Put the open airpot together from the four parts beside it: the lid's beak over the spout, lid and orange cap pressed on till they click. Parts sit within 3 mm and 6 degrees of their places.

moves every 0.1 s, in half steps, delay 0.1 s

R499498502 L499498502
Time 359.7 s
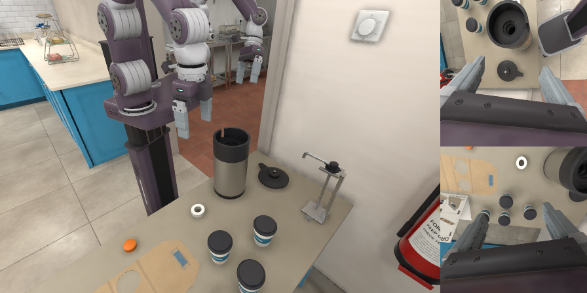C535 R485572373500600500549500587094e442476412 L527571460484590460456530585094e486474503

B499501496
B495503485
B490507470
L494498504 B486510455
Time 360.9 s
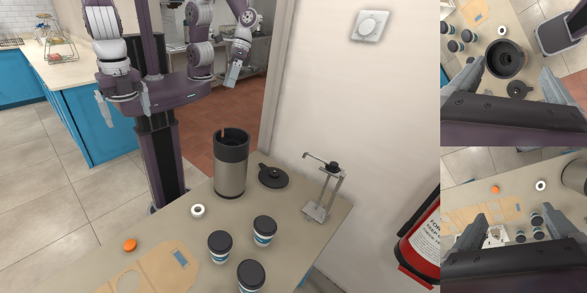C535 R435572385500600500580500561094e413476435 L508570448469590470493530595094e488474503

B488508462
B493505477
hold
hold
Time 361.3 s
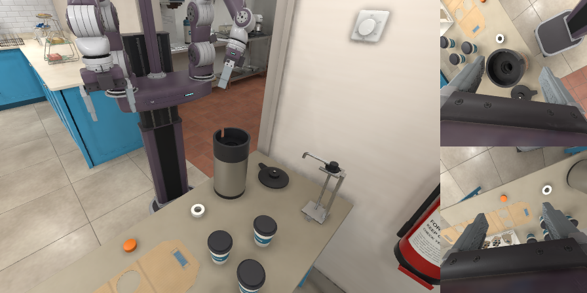C535 R424572391500600500585500552094e406476445 L503570446467590473503530595094e488474503

hold
hold
hold
hold
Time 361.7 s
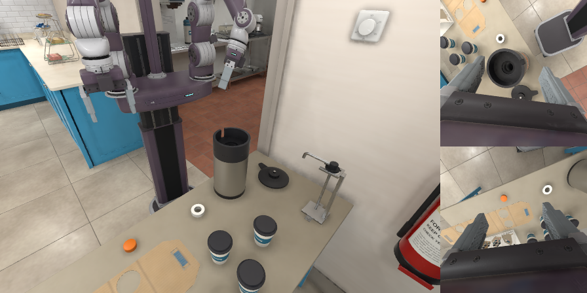C535 R425572390500600500585500553094e406476445 L503571446466590473502530596094e488474503

L495504502501510496490
L490512498505524493500
L485520494507538488500
L484526491509546484500
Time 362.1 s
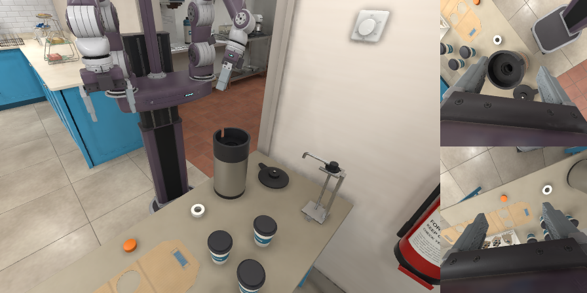C535 R425572390500600500585500553094e406476445 L502572446467592479514527595084e489475501

L482530491509554482500
L482532491510558480500
L484532491508560480500
L484532491508560480500
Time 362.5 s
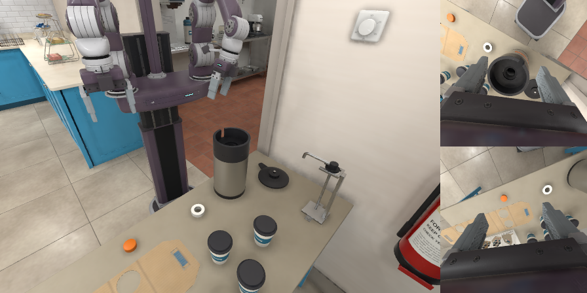C535 R425572390500600500585500553094e406476445 L498580443476597500558514580084e490477490

L485532490508562480500
L487532488508562480500
L488532487507560481500
L489530485506560481500
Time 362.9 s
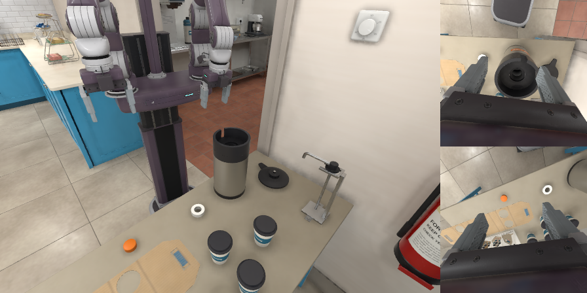C535 R425572390500600500585500553094e406476445 L496587440493599513588500547084e488481481

L488530482506560481500
L488530482506560479500
L487530480506560481500
L487530480506562481500
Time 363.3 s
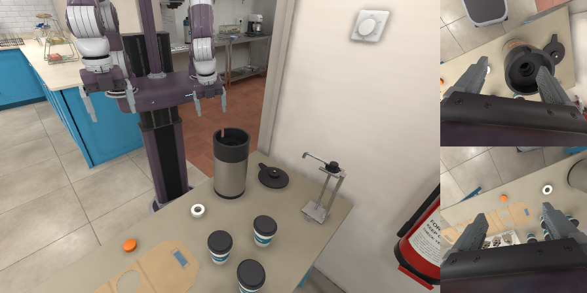C535 R425572390500600500585500553094e406476445 L493593436514598517599485505084e482485472

L487530478506562481500
L488530476506562481500
L486532477505562483500
L484532474505562483500
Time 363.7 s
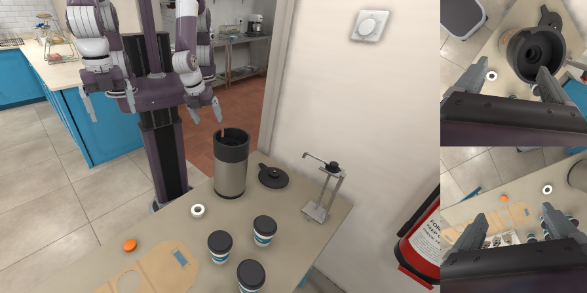C535 R425572390500600500585500553094e406476445 L491600430533594511588474460084e475490465

L484534474505562483500
L484536474507562483500
L483538474508562486500
L483540472508562486500
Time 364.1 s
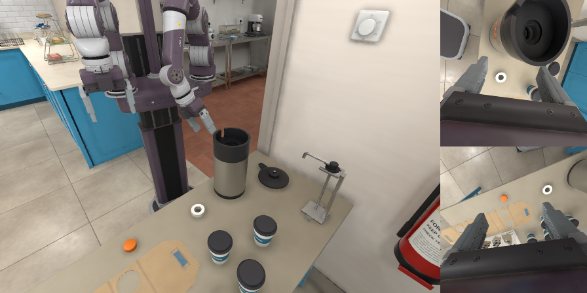C535 R424572390500600500585500553094e406476445 L487608424546589498558469425084e468496460

L484544470508562486500
L483548467510562487500
L483554463512562487500
L481558460511562489500
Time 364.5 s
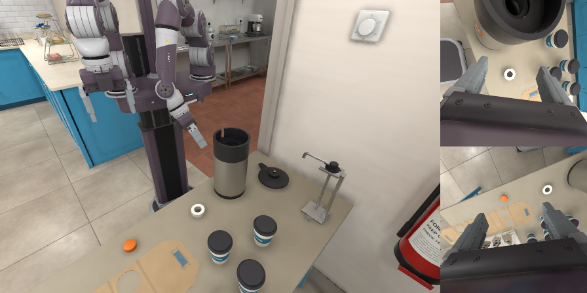C535 R424572390500600500585500553094e406476445 L483618417550585484516473405084e462506454

L480564458511564489500
L479568455512564487500
L480572453512562487500
L482578454510562487500
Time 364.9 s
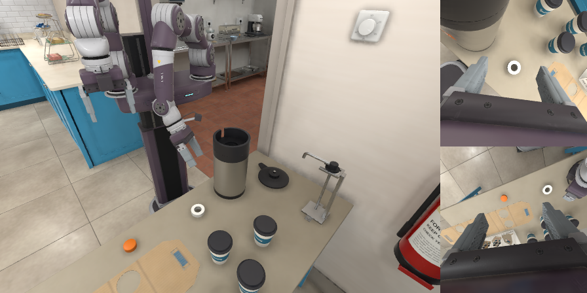C535 R424572390500600500585500553094e406476445 L479633408546584470470483406084e459519447

L484586455510562485500
L486592455510562485500
L492592460508556486500
L498584467506546490500
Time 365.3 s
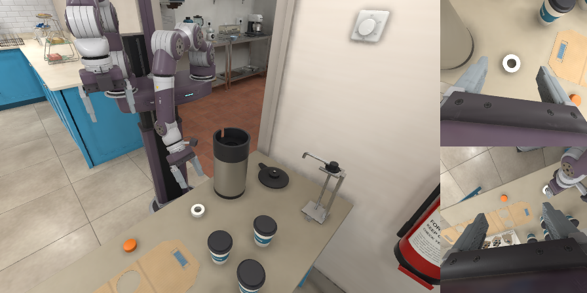C535 R424572390500600500585500553094e406476445 L476652398539582459432496426084e458538441

L503566477503532493500
L505544487500518496500
L506522496
hold
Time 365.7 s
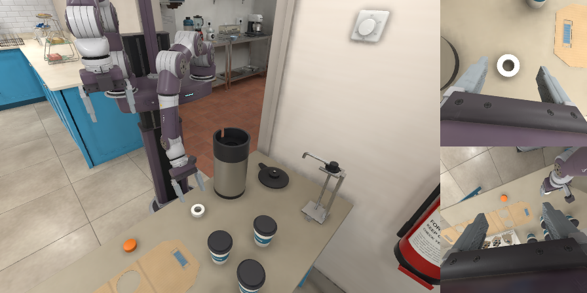C535 R425572390500600500585500553094e406476445 L477663395536582455422500438084e460549439

L502498501500500500500
hold
hold
hold
hold
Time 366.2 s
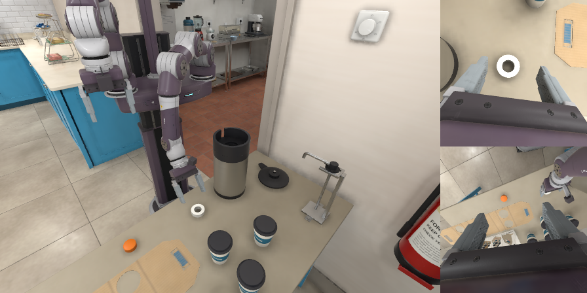C535 R424572390500600500585500553094e406476445 L477663395536582455422500438084e460549439

L503496503
hold
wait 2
L504512501
L508526501
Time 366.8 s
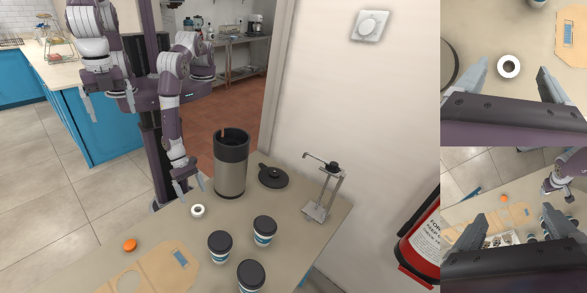C535 R424572390500600500585500553094e406476445 L477663395536582455422500438084e460548439

L513542499e509542488
L516552493499500502500
L514556493
L513548490
